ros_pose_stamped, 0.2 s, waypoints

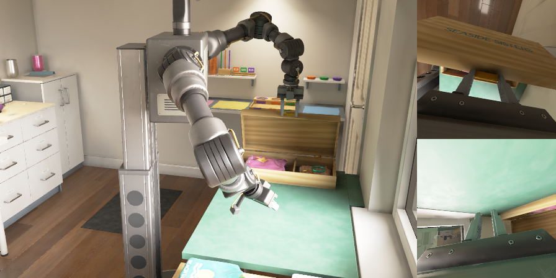R 365 -217 110, 53 51 -67, -69 72 0, 22. L 490 336 286, 2 8 -100, 98 -21 0, 50. Base. Camera 209 -1473 742, -4 95 -31, 100 4 1
right_pose: {position: {x: 0.3654, y: -0.2170, z: 0.1098}, orientation: {x: -0.343, y: 0.847, z: 0.151, w: 0.377}}
right_gripper: {position: 0.0224}
left_pose: {position: {x: 0.4902, y: 0.3361, z: 0.2857}, orientation: {x: -0.777, y: -0.628, z: -0.035, w: 0.026}}
left_gripper: {position: 0.0498}
base: {forward: 0.0000, left: 0.0000, turn_left: 0.000}

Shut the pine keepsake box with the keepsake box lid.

right_pose: {position: {x: 0.3649, y: -0.2170, z: 0.1100}, orientation: {x: -0.343, y: 0.847, z: 0.151, w: 0.377}}
left_pose: {position: {x: 0.4860, y: 0.3187, z: 0.2796}, orientation: {x: -0.777, y: -0.627, z: -0.047, w: 0.039}}
left_gripper: {position: 0.0398}
base: {forward: -0.0002, left: 0.0000, turn_left: 0.000}
